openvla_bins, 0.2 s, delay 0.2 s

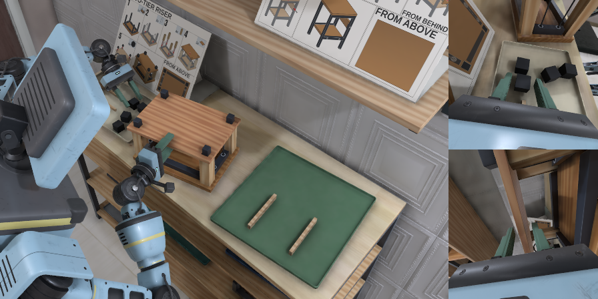R -162 -22 1386, 47 -66 59, -1 66 75, 36. L -328 -177 1674, 55 83 9, -71 52 -47, 47. Base. Camera 1158, 1 -67 -74

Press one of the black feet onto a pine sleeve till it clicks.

122 136 120 128 128 128 83 128 128 128 128 128 128 0 128 128 128
